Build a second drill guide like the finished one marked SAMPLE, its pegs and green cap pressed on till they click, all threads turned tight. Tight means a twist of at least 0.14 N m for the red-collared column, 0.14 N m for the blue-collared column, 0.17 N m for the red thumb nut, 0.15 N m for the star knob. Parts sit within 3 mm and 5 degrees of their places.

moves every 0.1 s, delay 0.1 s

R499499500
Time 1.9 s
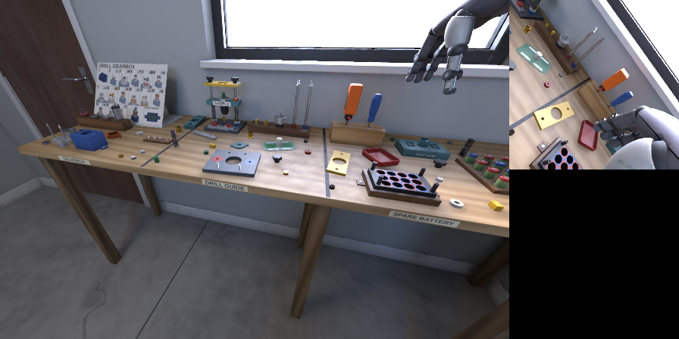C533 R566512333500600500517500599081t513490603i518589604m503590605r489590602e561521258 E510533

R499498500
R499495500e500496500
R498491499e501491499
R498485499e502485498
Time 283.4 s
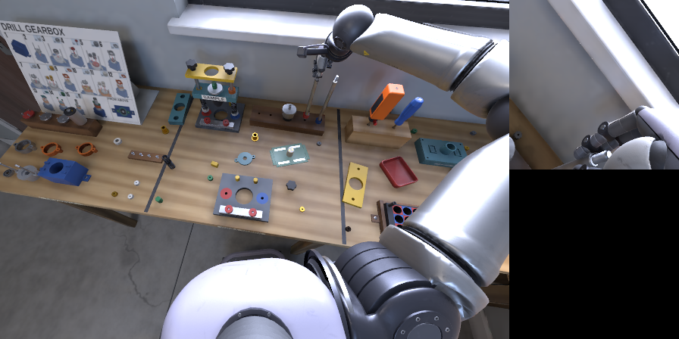C563 R542596376500600500510500599003t513531604i521545605m505548605r492534550e582544290 E494563

R456488453500478499500t502515494m499492496r500501498
R452493450500474499500t502515494i497491497m499491496
R451495449500472500500i497492497
R451497449500470500500
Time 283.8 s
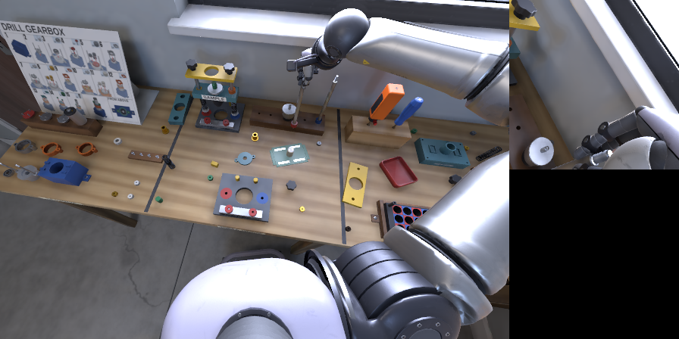C563 R529592362501600500487500599003t513531604i520545606m505548605r492535548e586542286 E494563

R452498450500469500500r500501499
R453499451500468500500
R453499451499468500500
R453499451499468500500
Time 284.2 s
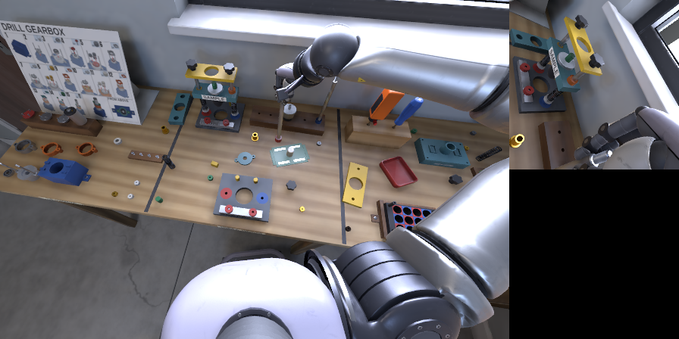C563 R514592346501600501454500589003t513531604i520545606m505548605r492536547e587542284 E494563

R453499451500468500500e494500507
R453499451500468500500
R453500451500468501500
R452501450499469501500
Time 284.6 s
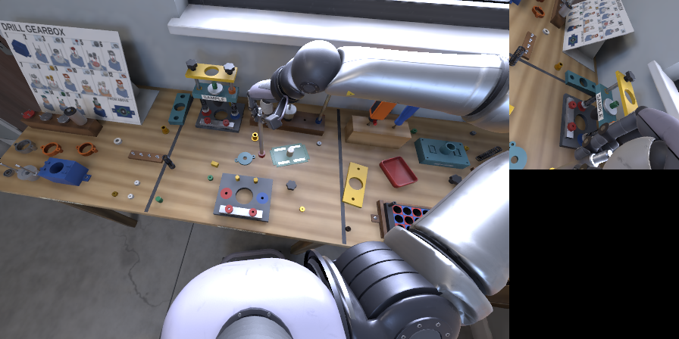C563 R500592331501600501426500568003t513531604i520545606m505548605r492536547e586541286 E494563

R451502450499471501500
R451505450500474500500
R453508452500477500500
R461513459500481500500
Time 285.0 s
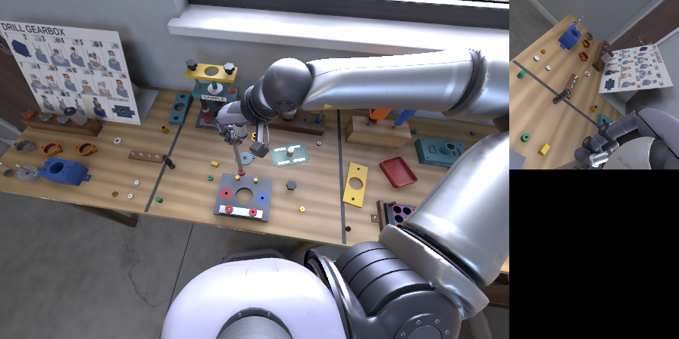C563 R484593316500600501409500541003t513531604i520545606m505548605r492536547e579539291 E494563

R471518469499486500500
R482521481
R491521490500496501500
R496516496
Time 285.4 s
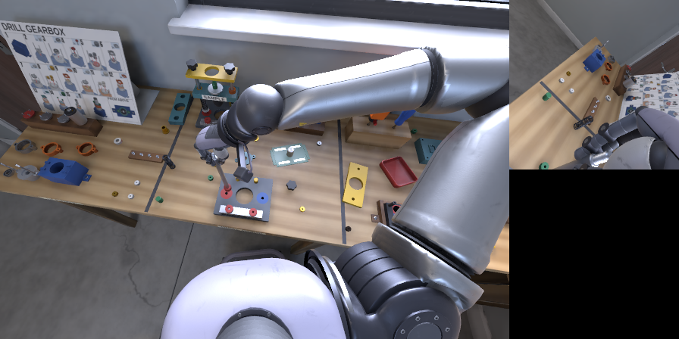C563 R476599306500600500404500528003t513531604i520545606m505548605r492536547e571537296 E494563

hold
R499503499500500500500
hold
hold
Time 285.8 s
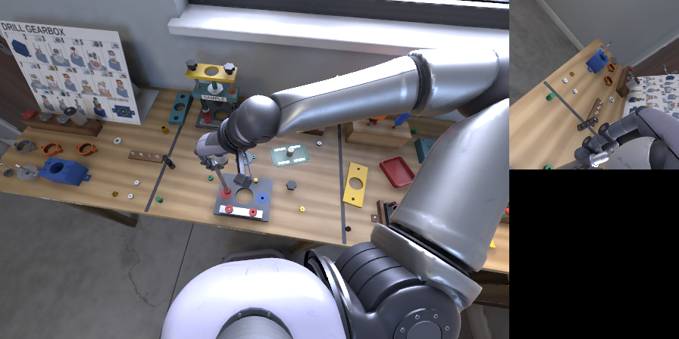C563 R475602306499600501404499527003t513531604i520545606m505548605r492536547e570538297 E494563

hold
R498501500
R496503501
R495505501
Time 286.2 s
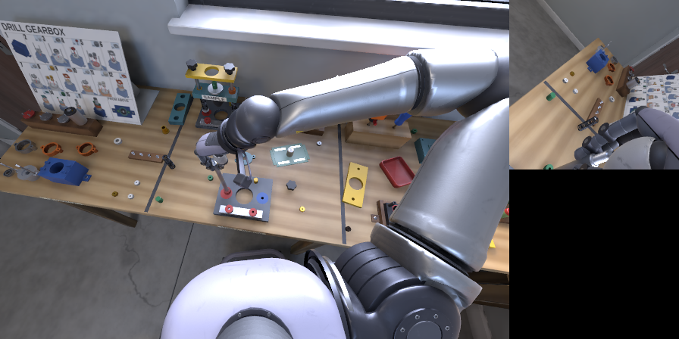C563 R475602306499600500404499527003t513531604i520545606m505548605r492536547e570538298 E494563

R495505501
R496503500t501515495
hold
hold
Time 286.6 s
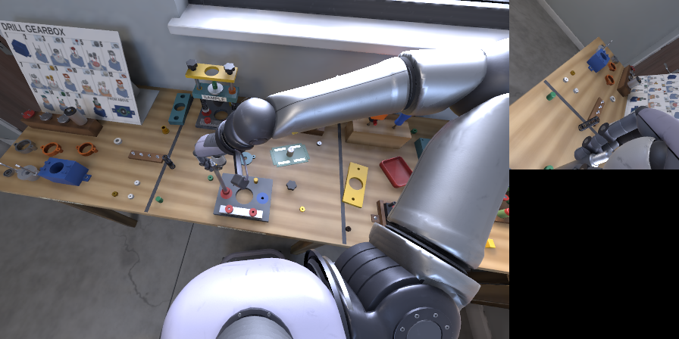C563 R474604306500600500404499527003t512531604i520545606m505548605r492536547e568539299 E494563

Rt501513495i499493497m500492496
Rt501511496i499495498m500493497
Rt501508497i499496498m500494497
Rt501507498i499497499m500495498
